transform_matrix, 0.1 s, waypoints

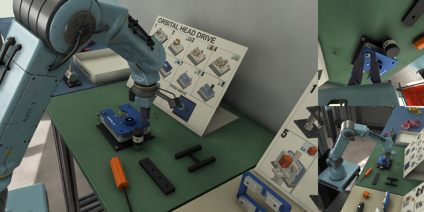R 481 184 76, 0 0 -100, -65 -76 0, 16. Base. Camera 221 -458 542, 36 77 -52, 92 -40 5
matrix: 0.759 -0.651 0.005 0.481 -0.651 -0.759 0.000 0.184 0.004 -0.003 -1.000 0.076; gripper: 0.016
base: 0.000 0.000 0.000

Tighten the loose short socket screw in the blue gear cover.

matrix: 0.969 -0.248 0.006 0.484 -0.248 -0.969 0.002 0.182 0.006 -0.003 -1.000 0.069
